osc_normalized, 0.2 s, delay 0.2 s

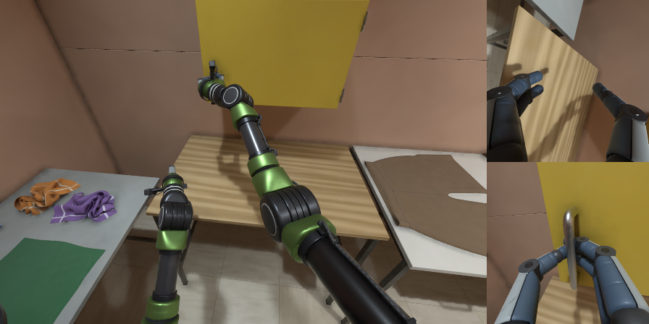R 889 230 1230, 96 26 0, 26 -96 0, 0, tips 0 0 141, 12 2 144, -12 2 145. L 631 340 921, 67 41 -62, 62 16 77, 76, tips 0 47 146, 12 -45 147, -12 -45 147. Base. Head 7 39. Camera 120 13 1475, 77 10 -63, 13 -99 0

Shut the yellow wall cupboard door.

[0.016, 0.002, 0.006, 0.000, 0.000, 0.000, 1.00, 0.000, 0.000, 0.000, 0.000, 0.000, 0.000, 0.000, -0.007, -0.006, 0.000, 0.000, 0.000, 0.000, 0.000, 0.000, -0.20, 0.000, 0.000, 0.000, 0.000, 0.000, 0.000, 0.000, 0.000, 0.000, 0.000, 0.000, 0.000, 0.000, 0.000]
